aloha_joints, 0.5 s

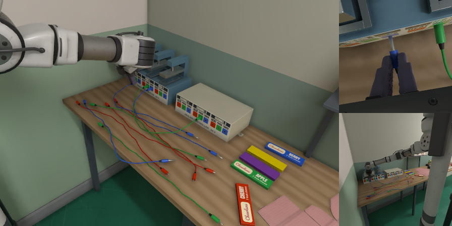R joints 9 75 -102 77 57 -70 78, 808 301 54, 35 0 -94, -1 -100 0, 10. Torso joints 681. Base. Camera 152 -550 631, 61 55 -58, 70 -71 6
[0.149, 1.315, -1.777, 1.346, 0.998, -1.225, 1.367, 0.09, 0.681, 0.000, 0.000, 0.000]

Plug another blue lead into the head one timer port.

[0.134, 1.318, -1.773, 1.297, 1.012, -1.207, 1.335, 0.00, 0.681, 0.000, 0.000, 0.000]
